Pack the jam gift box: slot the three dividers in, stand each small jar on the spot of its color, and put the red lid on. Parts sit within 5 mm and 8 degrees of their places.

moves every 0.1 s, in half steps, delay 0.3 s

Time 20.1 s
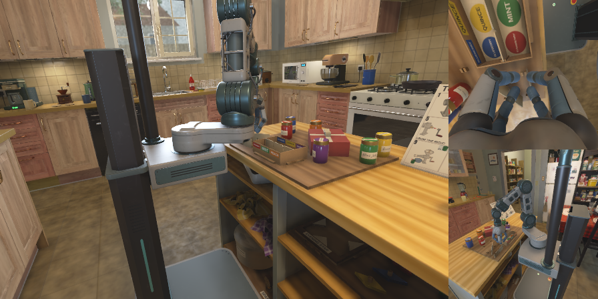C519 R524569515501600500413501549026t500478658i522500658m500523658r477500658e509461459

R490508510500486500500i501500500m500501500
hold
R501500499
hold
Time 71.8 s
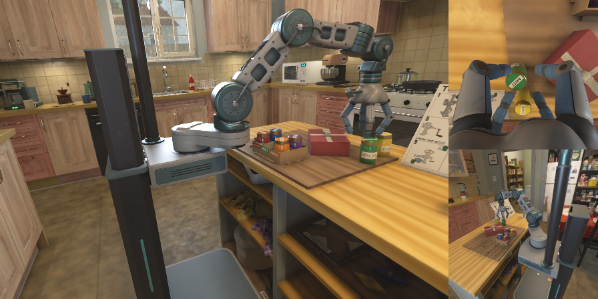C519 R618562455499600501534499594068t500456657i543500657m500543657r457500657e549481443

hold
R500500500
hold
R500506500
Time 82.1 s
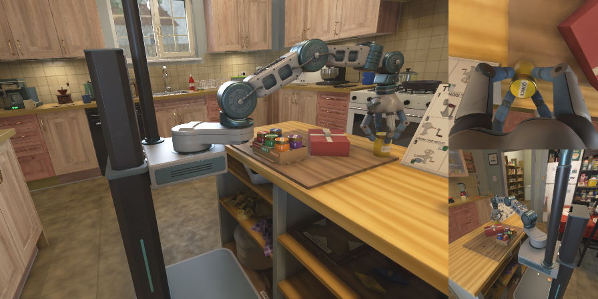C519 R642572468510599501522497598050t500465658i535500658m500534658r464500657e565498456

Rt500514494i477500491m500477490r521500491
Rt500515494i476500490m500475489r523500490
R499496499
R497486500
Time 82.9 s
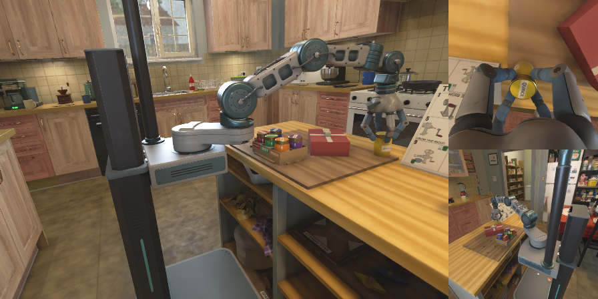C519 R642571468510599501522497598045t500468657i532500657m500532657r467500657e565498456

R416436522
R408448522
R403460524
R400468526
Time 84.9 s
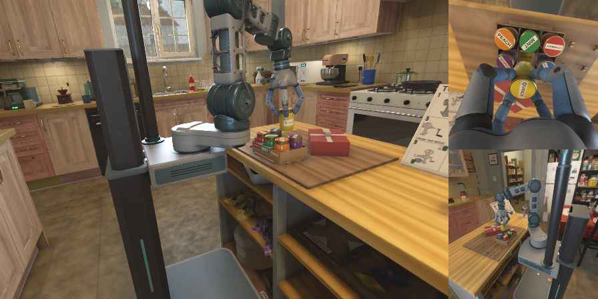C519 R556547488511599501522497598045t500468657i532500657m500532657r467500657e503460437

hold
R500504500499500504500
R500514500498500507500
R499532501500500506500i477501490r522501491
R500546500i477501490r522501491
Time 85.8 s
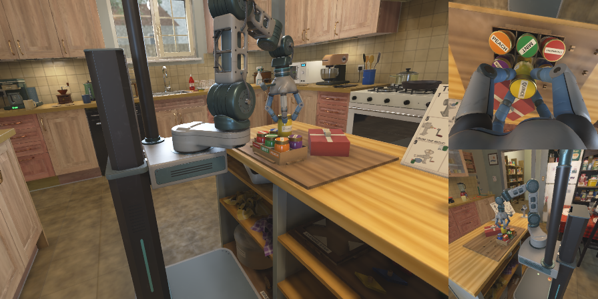C519 R555554489507600500522498598045t500468657i532500657m500532657r467500657e506460440

R500540500i477501490r522502491
R499526499t500511496i482501493m500482493r517501494
R499514501t500504499i494500498m500494498r506500498
R499506501t500499500i501500500m500501500r499500500
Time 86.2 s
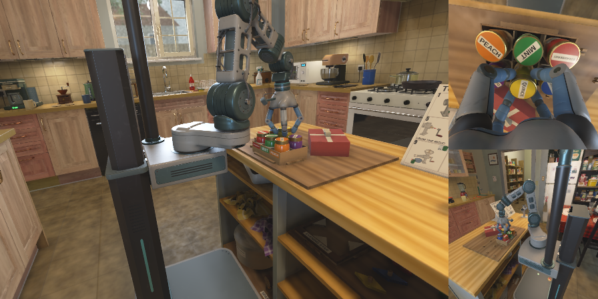C519 R555567489507600500522499598045t500468657i532500657m500532657r467500657e510462445

Rt500497500i503500500m500503500r497500500
R500502500t500495500i505500500m500505500r495500500
Rt500493500i507500500m500506500r493500500
Ri505500500r496500500
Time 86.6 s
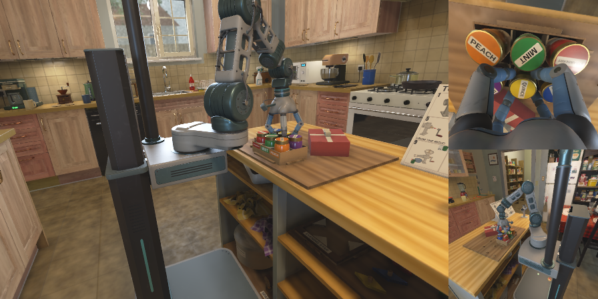C519 R555571489507600500522498598048t500467657i533500657m500534657r466500657e512463446

Rt500497500
R500492500
R500480500
R500464500
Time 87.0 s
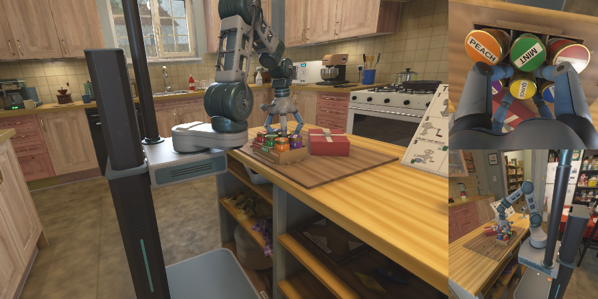C519 R555571489507600500522498598060t500460657i540500657m500539657r460500657e512463446

R500448500
R503446500500506500500
R507460502500516503500
R520478503500526503500t500505500i496500500m500496500r504500500
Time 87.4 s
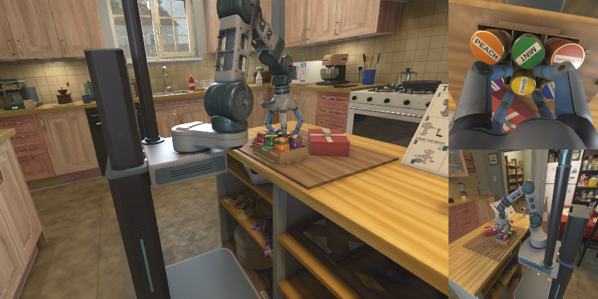C519 R555567489507600500522498598062t500459657i540500657m500540657r459500657e510462444

R537488506500534503500
R559494510500536503500t500501500i499500500m500499500r501500500
R580498514503538503500t500504499i493500498m500493498r507500498
R593504516503536503500t500501500i499500500m500499500r500500501
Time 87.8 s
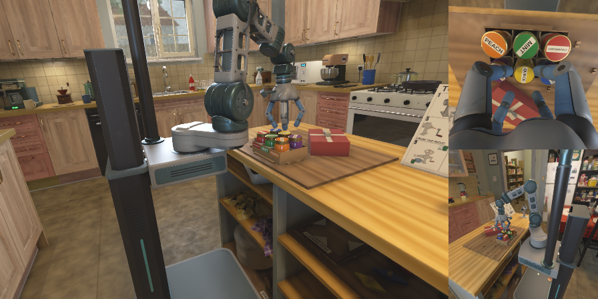C519 R557559489506600500532498595060t500460657i540500657m500540657r460500657e508461443

R599508516501532501500t500505499i492500498m500492498r507500498
R600512518500530500500t500509497i486500496m500486496r513500496
R603514518500532500500t500499501i502500501m500502501r499500501
R596514516501536501500
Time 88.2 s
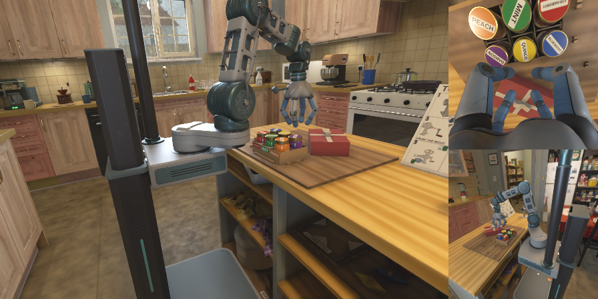C519 R572558492503600499556499583051t500465657i535500656m500535657r465500656e519464450

R582514513501538501500t500494502
R561514511503534500500
R538514508501528499500
R520510503500518500500r499500500
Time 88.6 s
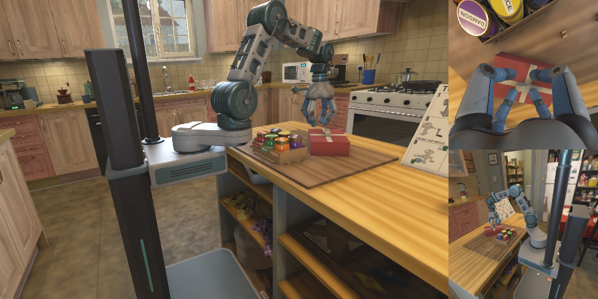C519 R593561495501600499574500567046t500467657i532500656m500532656r468500657e535471460

R506506500500508500500
R500502500501502499500
hold
hold
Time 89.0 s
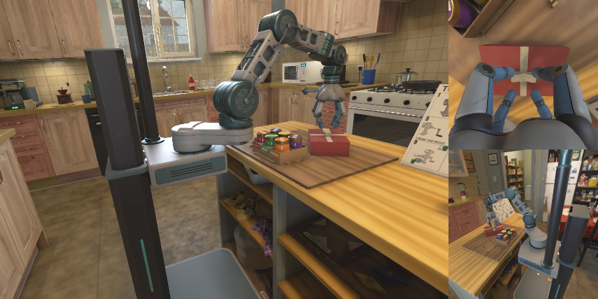C519 R602564497499600500587501550052t500464658i536500657m500536657r464500658e543476464

R499506501
R499514501
R500524500
R501530501t500504500i496500500m500496500r504500500
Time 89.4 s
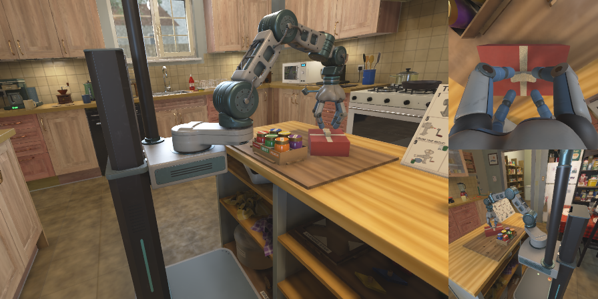C519 R602564497500600500587500549053t500464658i536500657m500536657r464500658e542476464

R500528500t500504499i494500498m500494498r507500498
R500520500t500504500i496500500m500496500r505500500
R499510499t500505500i496500500m500496500r505500500
R500506500i497500501m500497501
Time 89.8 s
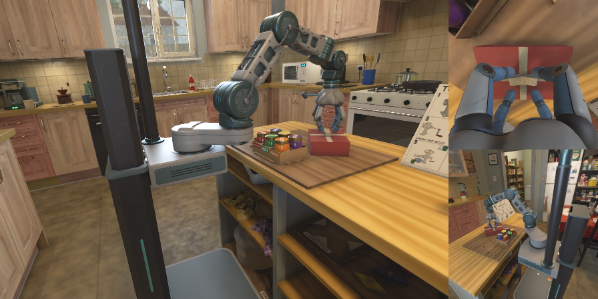C519 R602568497500600500587500549051t500465658i535500657m500535658r465500658e544477465

R500504500t500505500i496500500m500496500r504500500
R500504500t500505500i496500500m500496500r505500500
Rt500505500i495500500m500495500
Rt500500501r499500500
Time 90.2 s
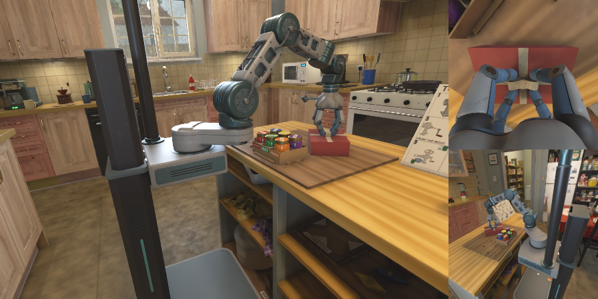C519 R602571497500600500587500549040t500471657i530500657m500530657r471500657e544478465

Rt500499500i495500500m500501500r499500500
Rt500506498i493500497m500492497r509500497
Rt500512494i485500492m500484492r519500492
R500494500t500516492i479500488m500477488r525500488
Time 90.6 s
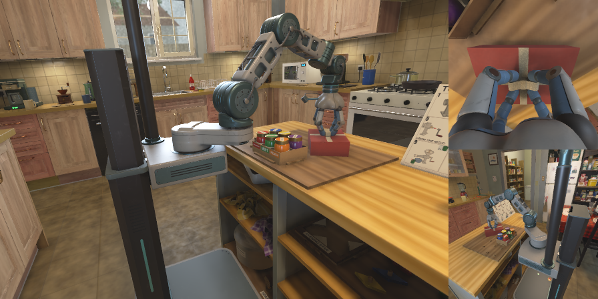C519 R602572497500600500587500549033t500474658i525500658m500527658r473500658e544478465

R500480500i480500489m500478489r523500489
R497456500500492500500i481500490e487492490
R493428498500482500500t500513494
R477408494500472500500
R455404491500464500500
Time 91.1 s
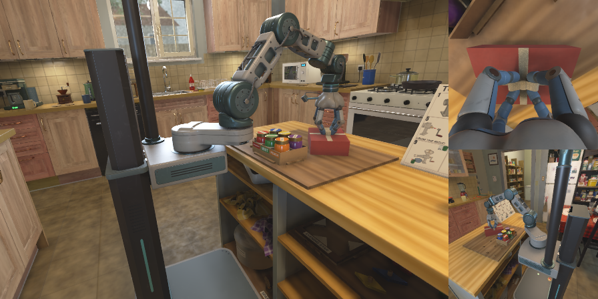C519 R602570497500600500587500549028t500477656i523500656m500524656r476500657e544477465

R432416487500462500500
R413432481499464501500
R399454478499466501500
R390472478499470501500
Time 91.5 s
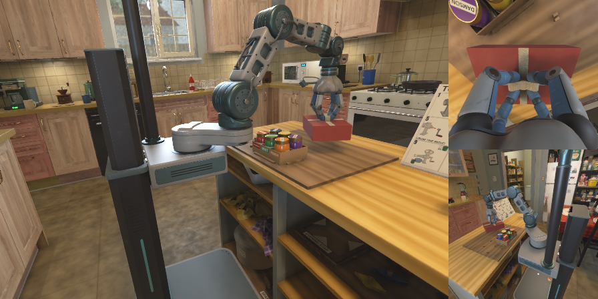C519 R597553496500600500576500565028t500477656i523500656m500524656r476500657e536472461

R386486477500472503500
R386496477500476503500
R390504478500476503500
R399512478500472503500
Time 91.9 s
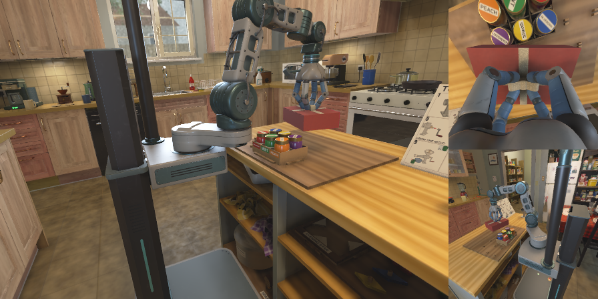C519 R578542492501600500558499581028t500477656i523500656m500524656r476500657e519463450

R420518483500474503500
R451524489499484501500
R479522495499492501500
R494512500
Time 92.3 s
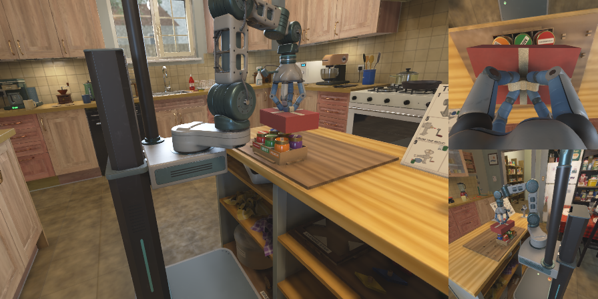C519 R555542487501600500542500591028t500477656i523500656m500524656r476500657e504460438

Rm499479490r522500489
Rm499479490
Rm499479490
R500502500m499479490
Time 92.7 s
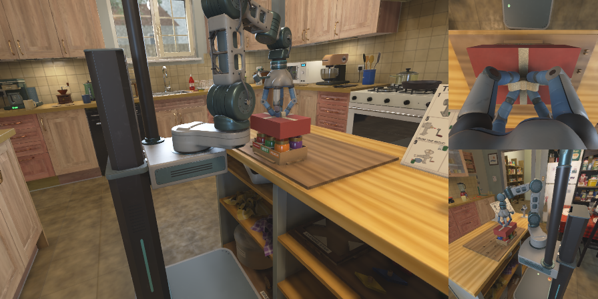C519 R548546485500600500534500594028t500477656i523500656m500524656r476500657e501460435

R499512499m498479490
R499526499500500497500m498479489
R500540500m498479489
R499548501i481500491m498479490
R499544501m498479490
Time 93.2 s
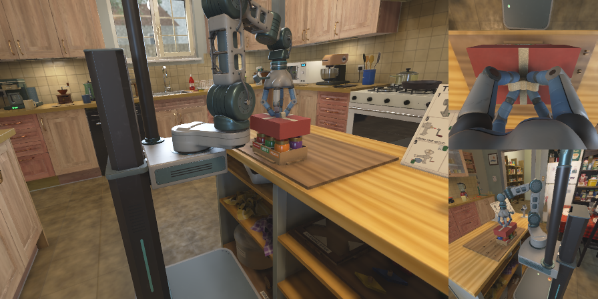C519 R548547485500600500534500594028t500477656i523500656m500524657r476500657e501460435

R500538500m498479490r523500488
R500530500m498479489
R500524500m498479489
R500520500m498479489
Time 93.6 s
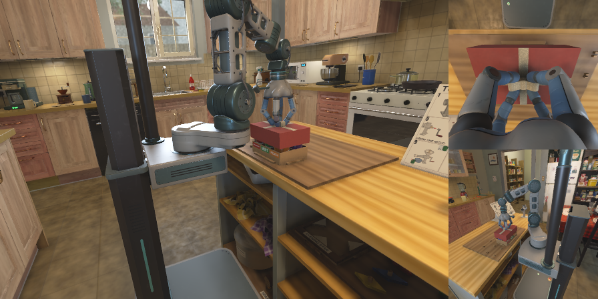C519 R548556485501600500534500594028t500477656i523500656m500524657r476500657e503460437

R500516500m498479489
R500512500m498479489
R500508500t500510496i486500493m498484493r517500492
R500504500t500503499i495500498m499495498r506500498
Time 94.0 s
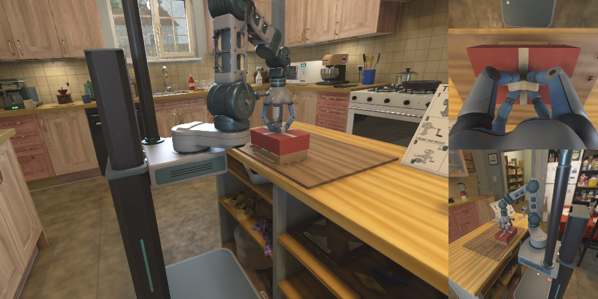C519 R548562485501600500534500594028t500477656i523500656m500524657r476500657e505461440

R500504500t500499500i501500500m500501500r499500500
Rt500497500i503500500m500503500r497500500
Rt500495500i505500500m500505500r495500500
Rt500481500i519500500m500518500r482500500
Rt500478500i522500501m500521500r479500500
